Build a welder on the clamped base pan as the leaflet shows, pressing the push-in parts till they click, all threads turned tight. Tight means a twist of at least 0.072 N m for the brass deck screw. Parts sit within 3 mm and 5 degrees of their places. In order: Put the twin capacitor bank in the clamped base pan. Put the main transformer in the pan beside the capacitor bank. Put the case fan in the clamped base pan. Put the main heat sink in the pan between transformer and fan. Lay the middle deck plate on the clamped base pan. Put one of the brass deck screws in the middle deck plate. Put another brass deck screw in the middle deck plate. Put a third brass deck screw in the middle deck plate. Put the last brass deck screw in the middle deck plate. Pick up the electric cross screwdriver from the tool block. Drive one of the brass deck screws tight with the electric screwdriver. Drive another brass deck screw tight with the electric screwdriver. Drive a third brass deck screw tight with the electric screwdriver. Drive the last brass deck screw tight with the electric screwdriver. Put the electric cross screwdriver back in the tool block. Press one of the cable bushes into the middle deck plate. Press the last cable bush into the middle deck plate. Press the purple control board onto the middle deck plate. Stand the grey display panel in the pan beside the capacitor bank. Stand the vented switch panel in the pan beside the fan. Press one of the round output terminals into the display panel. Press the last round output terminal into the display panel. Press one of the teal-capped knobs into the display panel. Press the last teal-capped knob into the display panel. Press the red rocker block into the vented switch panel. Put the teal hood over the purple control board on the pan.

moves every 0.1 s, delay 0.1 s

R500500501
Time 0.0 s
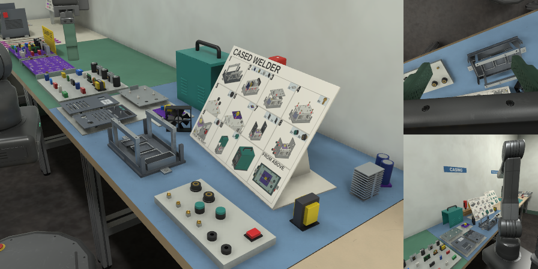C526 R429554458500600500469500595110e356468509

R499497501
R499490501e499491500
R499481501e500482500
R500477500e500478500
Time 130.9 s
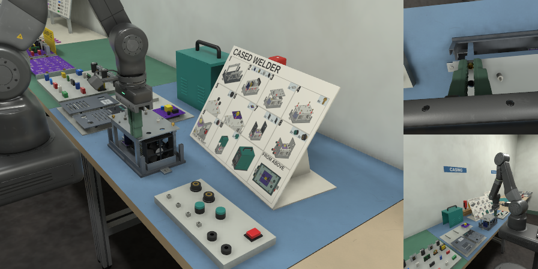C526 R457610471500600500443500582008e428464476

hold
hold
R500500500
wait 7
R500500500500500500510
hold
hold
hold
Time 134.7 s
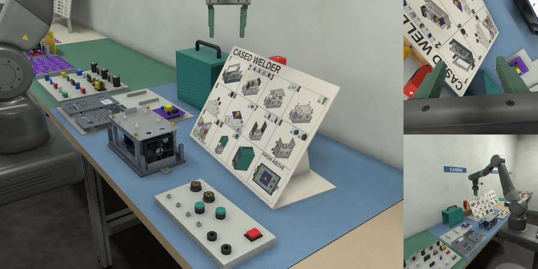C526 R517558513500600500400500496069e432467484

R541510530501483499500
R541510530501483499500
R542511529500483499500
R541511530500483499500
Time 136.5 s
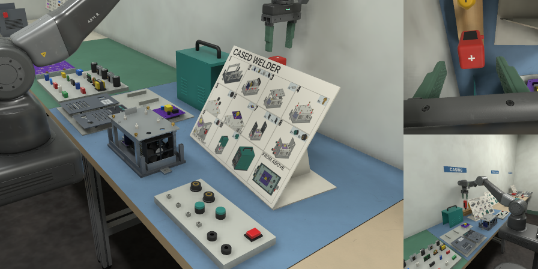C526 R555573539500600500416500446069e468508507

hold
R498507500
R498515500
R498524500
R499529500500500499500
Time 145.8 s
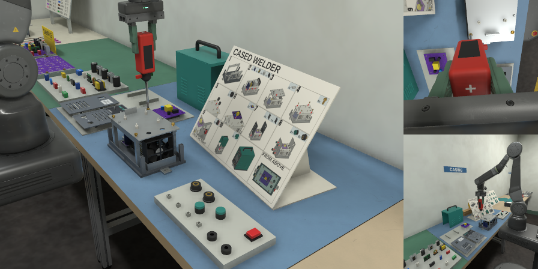C526 R459568515500600500418500442042e398456471

hold
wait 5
R499502500
R499496500
R497486499
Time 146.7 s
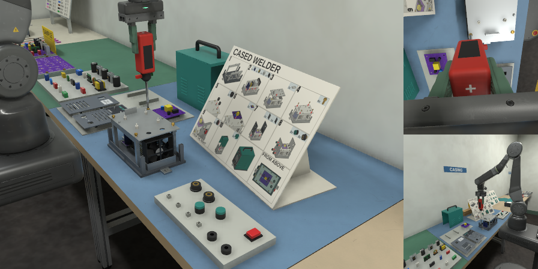C526 R459568515500600500418500442042e398456471

R494476496500500500500
R484470489
R474481481
R466494475
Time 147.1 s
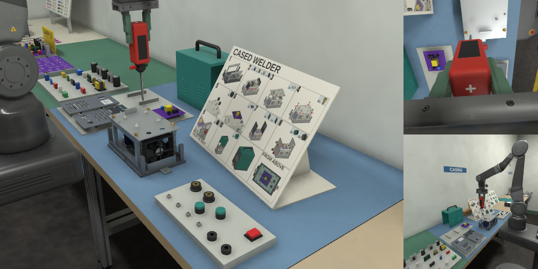C526 R454560512501600500418500443042e392455465

R461499472
R465505475500501501500
R474509481
R486510490
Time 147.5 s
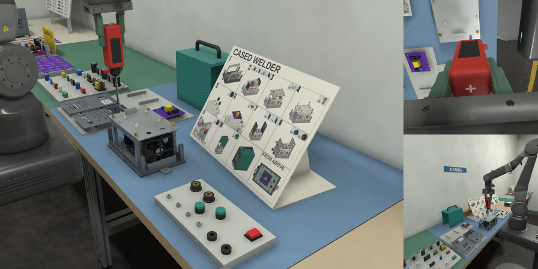C526 R439561501500600500418500443042e380455450

R494508496500500500500
hold
R500500500
R500499500
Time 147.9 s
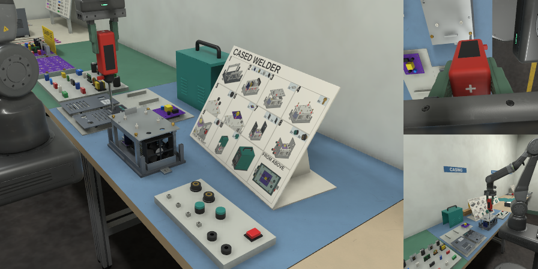C526 R436564500500600500418500443042e379456447

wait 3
R501500500
hold
R501500501
hold
hold
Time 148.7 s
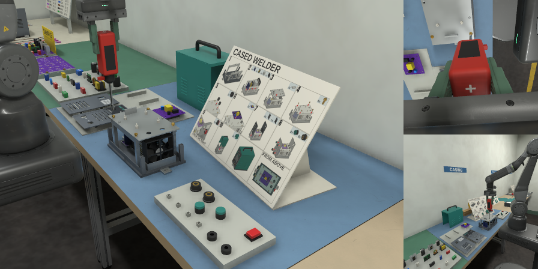C526 R437564500500600500418500443042e379455448

hold
R500501499
R500503499
R500504499
R500505499
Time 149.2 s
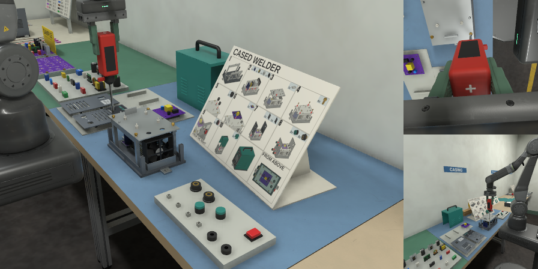C526 R437565500500600500418500443042e379455448

R500506499
R500506500
R500506500
R500507500
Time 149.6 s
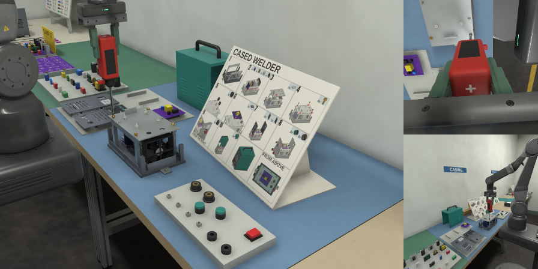C526 R437567499500600500418500443042e380455449

hold
R500508500
hold
hold
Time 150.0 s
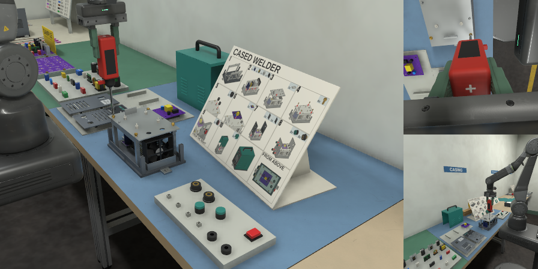C526 R437567499500600500418500443042e380455450

hold
R500508500
hold
hold
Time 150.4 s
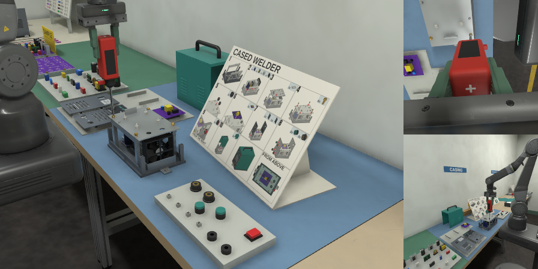C526 R437567499500600500418500443042e380455450

R500508500
hold
hold
R500508500
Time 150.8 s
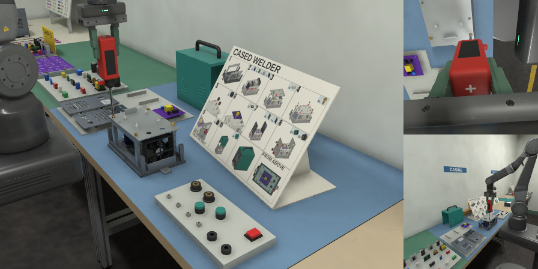C526 R437567500500600500418500443042e380455450

hold
hold
R500508500
hold
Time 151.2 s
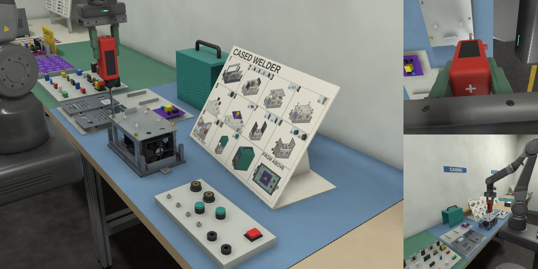C526 R436568500500600500418500443042e380455450

hold
R500508500
hold
hold
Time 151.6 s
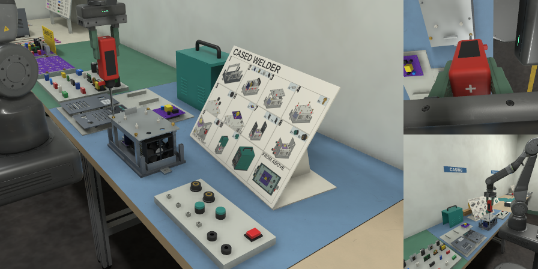C526 R436568500500600500418500443042e381455450

hold
hold
hold
hold
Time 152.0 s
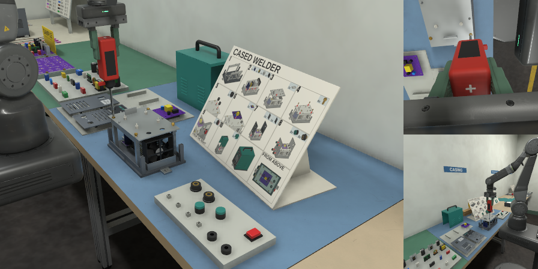C526 R437568500500600500418500443042e381455450

hold
hold
hold
hold
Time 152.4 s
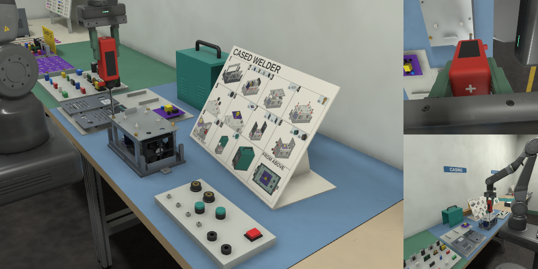C526 R436568500500600500419500442042e381455450

hold
hold
hold
R500502500
R500497499
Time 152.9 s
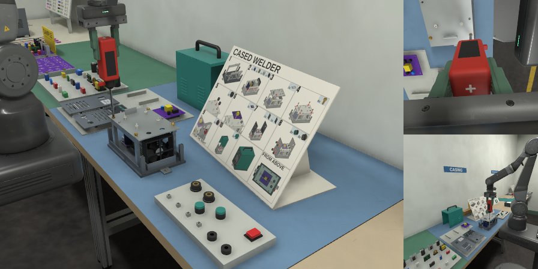C526 R437568500500600500418500442042e381455450

R501487499500501500500
R503477496500500500500
R509471488
R514481478
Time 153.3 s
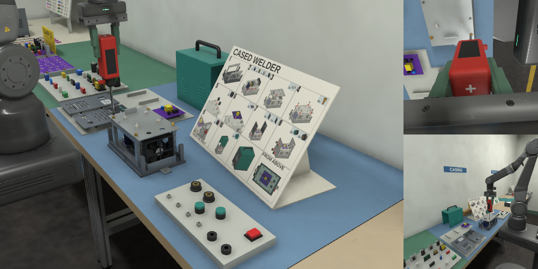C526 R437564499500600500418500442042e378456447

R522493469
R528498462
R530501459500501500500
R528502460
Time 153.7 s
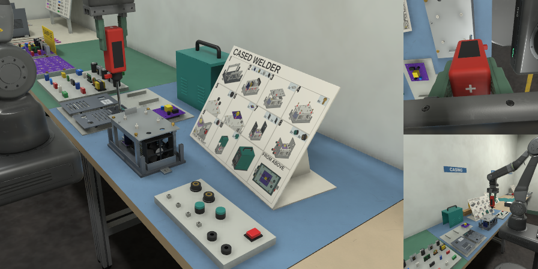C526 R446559486500600501418500442042e374456449

R523505467
R517509476
R510510487
R503508495499500500500
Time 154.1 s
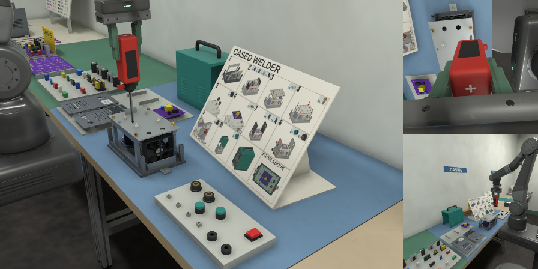C526 R456562472500600501418501443042e378455455

R500504499
hold
hold
R500499500
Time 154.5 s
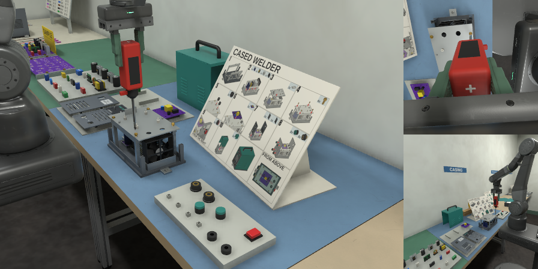C526 R456564471500600500418500443042e380455457

hold
R500501500
R500503500
R500505500
R500506500
R500506500
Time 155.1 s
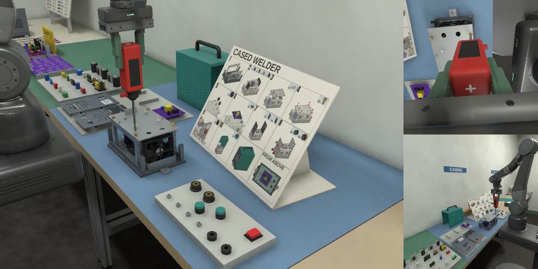C526 R457566471500600500418500443042e381455457

R500506500
R500506500
R500507500
hold
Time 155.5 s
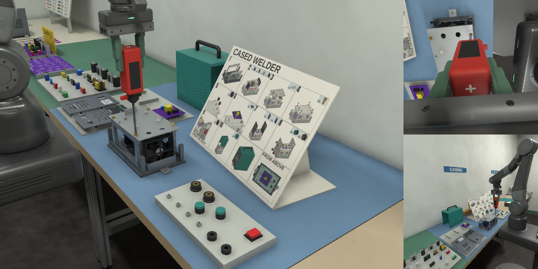C526 R457567470500600501418500443042e383454458

hold
hold
R500508500
hold
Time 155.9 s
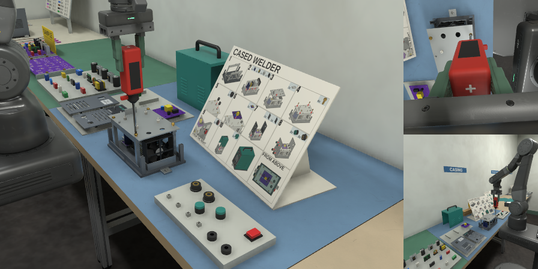C526 R457567470500600501418500443042e383455458

hold
hold
hold
hold
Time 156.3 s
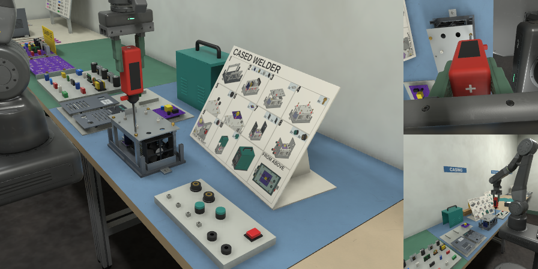C526 R457567470500600501418500443042e383455458

R500508501
hold
hold
hold
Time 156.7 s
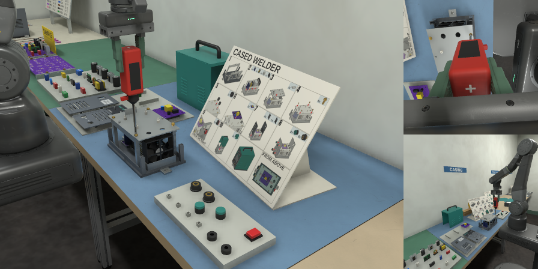C526 R457567471500600500418500443042e383455458

R500508500
hold
hold
hold
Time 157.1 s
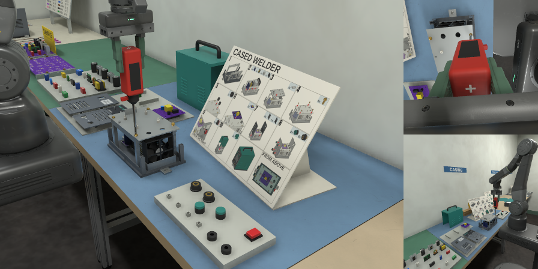C526 R457568471500600500418500443042e383455458

hold
R500508500
hold
hold
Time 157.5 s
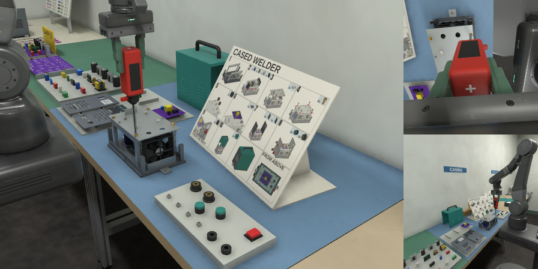C526 R457568471500600500418500443042e384455458

hold
hold
hold
hold
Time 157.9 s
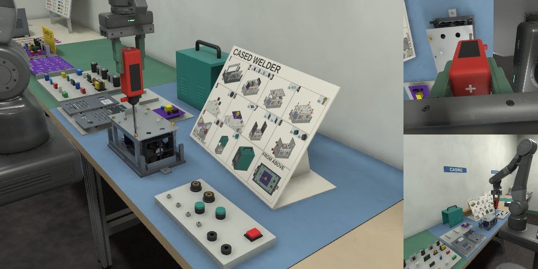C526 R457568470500600501418500443042e384455458

hold
hold
hold
hold
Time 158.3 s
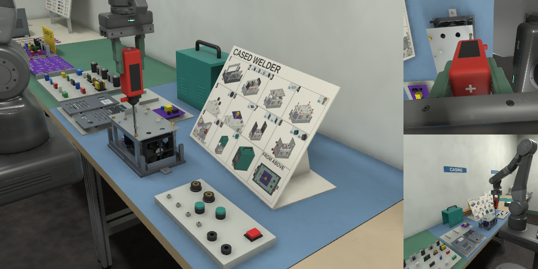C526 R457568470500600501419500442042e384455458

hold
hold
R500502500
R500496500
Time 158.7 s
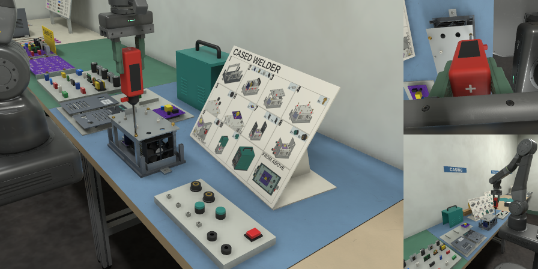C526 R457568470500600501419500442042e384455458

R501486501500501500500
R505476504
R515470511
R524482518
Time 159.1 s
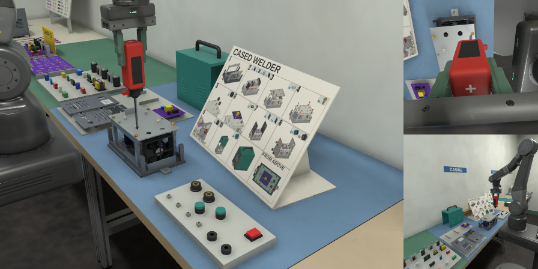C526 R458562472500600500418500442042e382455457

R535494525
R540500529
R535506525
R525509518
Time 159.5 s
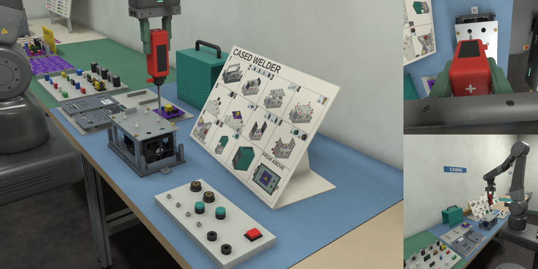C526 R473560482499600500418500443042e394455462

R513509510
R505507504500501500500
hold
R499500500
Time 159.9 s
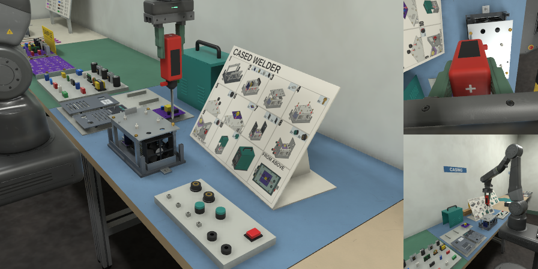C526 R479564486499600500418500443042e403456467

hold
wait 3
R499499499
R498499499
hold
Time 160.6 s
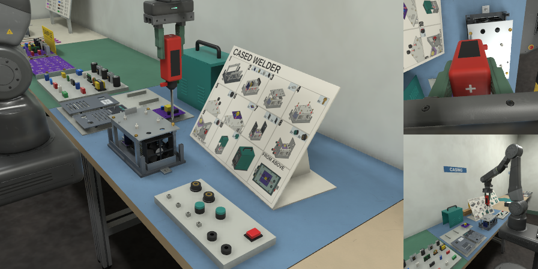C526 R479564486499600500418500443042e403456467

hold
hold
R500501500
R500503500
R499504500
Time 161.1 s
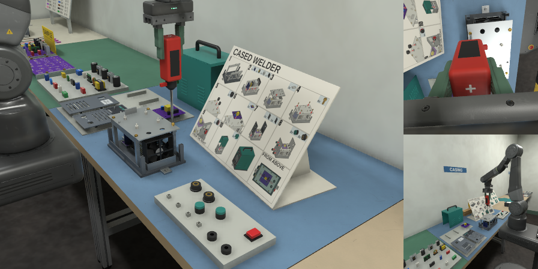C526 R479564486499600500418500443042e403456467

R499505500500500499500
R499506500
R499506500
R499505500
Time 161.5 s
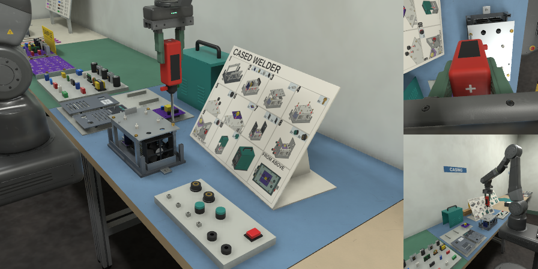C526 R479567486500600500418500443042e404456468

R500506500
R500507500
hold
hold
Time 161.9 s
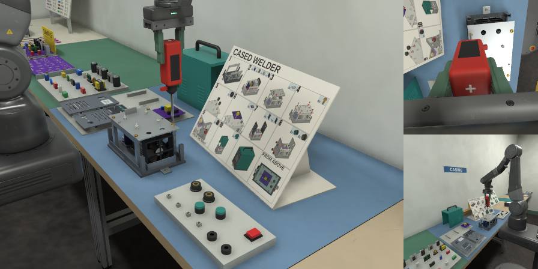C526 R479567486500600500418500443042e405456468

hold
R500507500
hold
R500507500
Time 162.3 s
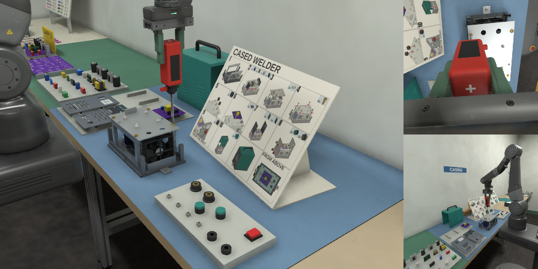C526 R479567486500600500418500443042e405456468

hold
R500507500
hold
R499507500
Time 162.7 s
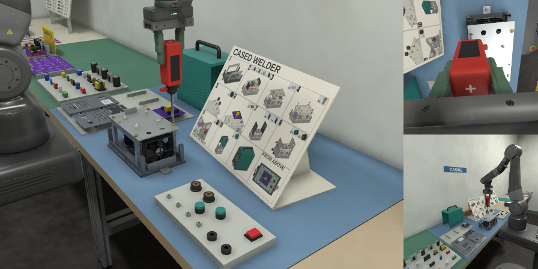C526 R479567486500600500418500443042e405456468

hold
R500507500
R500507500
hold
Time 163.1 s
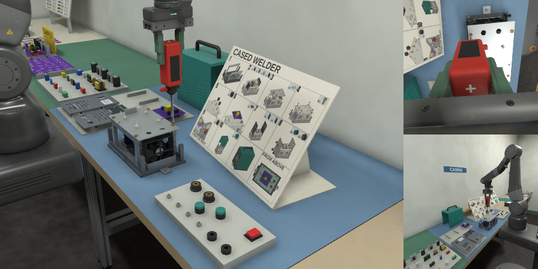C526 R479568486500600500418501443042e405456468

R500507500
R500507500
hold
R499507500
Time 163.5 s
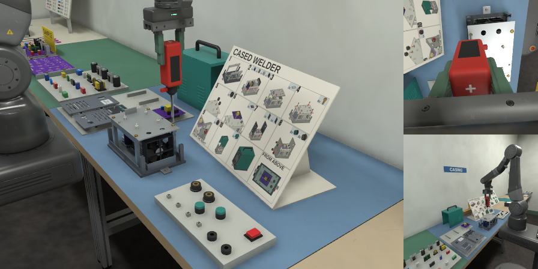C526 R479568486500600500418500443042e405456468

hold
R500507500
R500507500
hold
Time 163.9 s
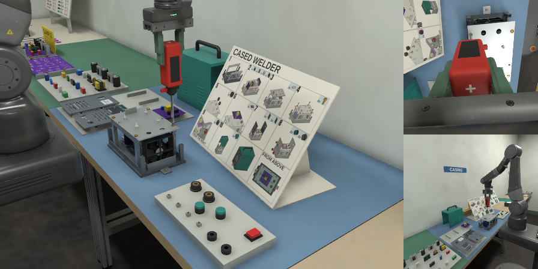C526 R479568486500600500418501443042e405456468

hold
hold
hold
hold
